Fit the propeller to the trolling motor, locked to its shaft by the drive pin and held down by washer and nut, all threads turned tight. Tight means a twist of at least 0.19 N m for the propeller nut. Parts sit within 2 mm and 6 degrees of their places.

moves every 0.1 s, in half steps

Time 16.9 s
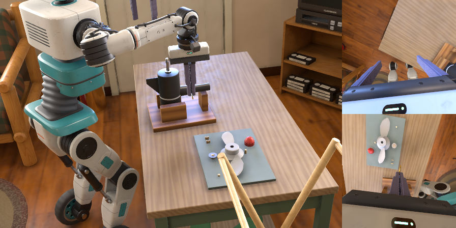C531 R503675578501600499400501491003e438615540 L457661722500600500568500426128e390604755

R484438584501528502500
R484436584501530502500e546480519
R484436584503530501500e536450530
R484438584503528501500e532440535
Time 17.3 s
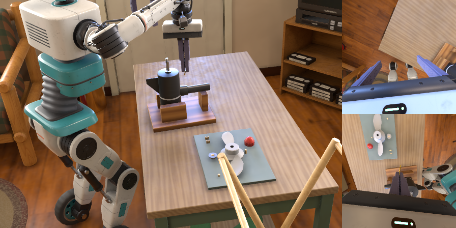C531 R499661596500600499401500513003e447609544 L457661722500600500568500426128e390604755

R484442588503528501500e541448538
R485450592503530501500e544454544
R483468598503530501500e539448551
R482488601502530499500e531440556
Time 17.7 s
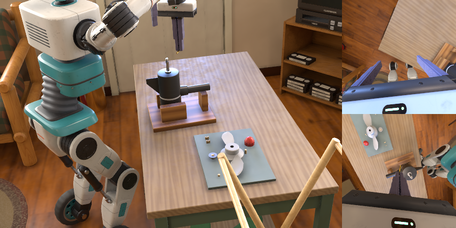C531 R495651616500600499406500534003e456597554 L457661722500600500568500426128e390604755

R482514601502530499500e533450557
R485540592503530501500
R492566565504524500500
R496582537504514500500
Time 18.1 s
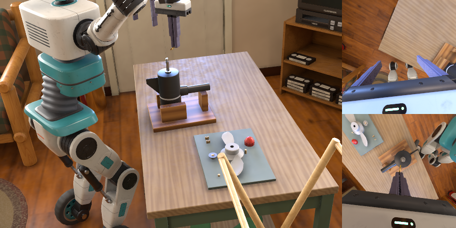C531 R491658635500600498415501553003e462588566 L457661722500600500568500426128e390604755

R499578514504508500500
R502566503502506499500
R501546502
R500528500
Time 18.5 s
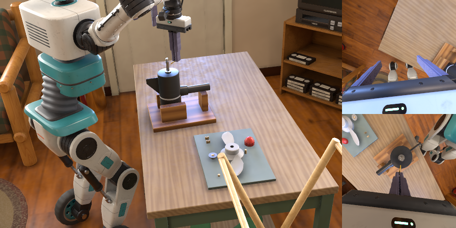C531 R491673637500600500418500557003e467590567 L457661722500600500568500426128e390604755

R499514498
R502504499
hold
hold
R500500500
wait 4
R499500498
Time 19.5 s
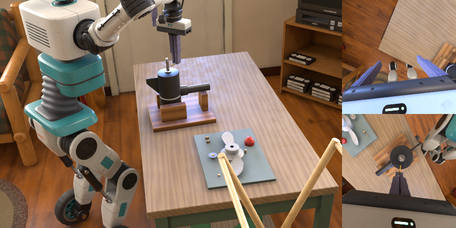C531 R491675637500600500417500556003e467591567 L457661722500600500568500426128e390604755

R497502495500502500500
R496504493
R495504491
R493502492
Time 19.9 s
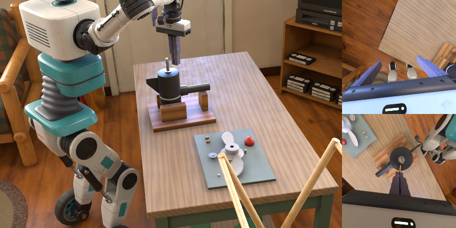C531 R490675635500600500418500557003e466592566 L457661722500600500568500426128e390604755

R493502492
R495502491
R495500491
R494500490
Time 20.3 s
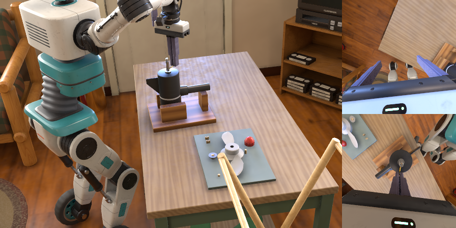C531 R489675634500600500418500557003e465592564 L457661722500600500568500426128e390604755

R494500490
R495500491
R495500491
R493500492
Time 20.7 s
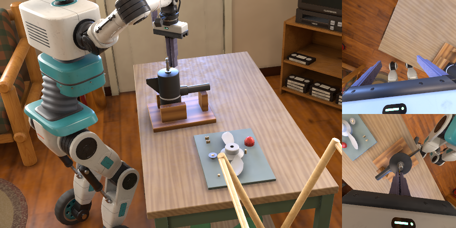C531 R488675632500600500418500557003e463593562 L457661722500600500568500426128e390604755

R493500492
R494500490
R494500490
R493500492
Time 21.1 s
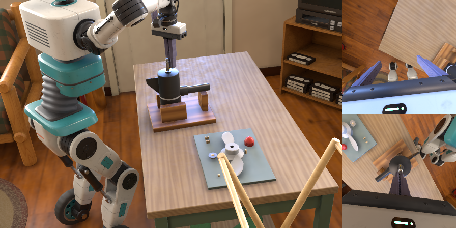C531 R486675630500600500418500557003e462594560 L457661722500600500568500426128e390604755

R493500492
R496500493
hold
hold
